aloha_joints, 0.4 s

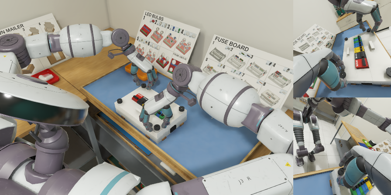R joints 132 53 -92 118 125 -69 -61, 556 -89 98, 1 1 -100, -51 86 1, 35, tips 21 30 153, 34 85 155, 9 85 155. L joints 138 42 -102 92 121 -57 -42, 780 91 98, 0 3 -100, -11 99 3, 35, tips 21 -30 153, 34 -85 155, 9 -85 154. Torso joints 278. Camera -44 -398 824, 66 38 -65, 46 -89 -6
[2.409, 0.739, -1.788, 1.611, 2.117, -1.001, -0.741, 0.29, 0.021, -0.030, 0.153, 0.034, -0.085, 0.155, 0.009, -0.085, 0.154, 2.297, 0.916, -1.607, 2.066, 2.189, -1.208, -1.065, 0.29, 0.021, 0.030, 0.153, 0.034, 0.085, 0.155, 0.009, 0.085, 0.155, 0.278]

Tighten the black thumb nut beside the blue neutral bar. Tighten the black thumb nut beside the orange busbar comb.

[2.600, 0.776, -2.012, 1.814, 1.736, -0.720, 0.085, 0.17, 0.021, -0.039, 0.153, 0.034, -0.077, 0.155, 0.009, -0.077, 0.155, 2.275, 0.719, -1.577, 1.924, 2.279, -1.642, -1.646, 0.16, 0.021, 0.040, 0.153, 0.034, 0.076, 0.155, 0.009, 0.077, 0.154, 0.275]
